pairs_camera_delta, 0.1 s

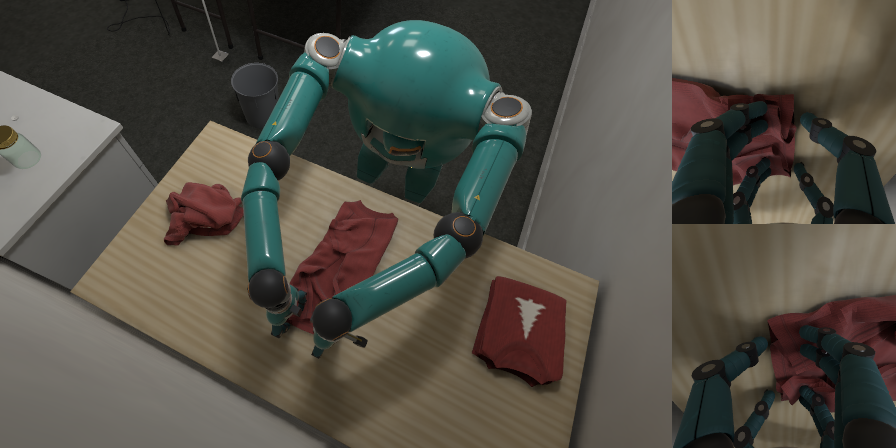R -108 221 929, 8 43 90, 43 -83 36, 35, tips 0 -27 146, 12 25 147, -12 26 147. L -21 257 909, -6 37 93, -45 82 -36, 36, tips 0 27 146, 12 -26 147, -12 -26 147. Base. Camera 950, 1 -44 -90

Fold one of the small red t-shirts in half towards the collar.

R: position x=+5 y=-6 z=+6 rotation rx=+2.4 ry=+1.1 rz=-0.5 grip=+2 thumb thumb_x=+0 thumb_y=+0 thumb_z=+0 index index_x=+0 index_y=+3 index_z=+1 middle middle_x=+0 middle_y=+1 middle_z=+0 | L: position x=+4 y=-6 z=+5 rotation rx=+2.3 ry=+1.0 rz=-0.2 grip=+1 thumb thumb_x=+0 thumb_y=+0 thumb_z=+0 index index_x=+0 index_y=-1 index_z=+0 middle middle_x=+0 middle_y=-2 middle_z=+1 | base forward=+0 left=+0 turn_left=+0.0
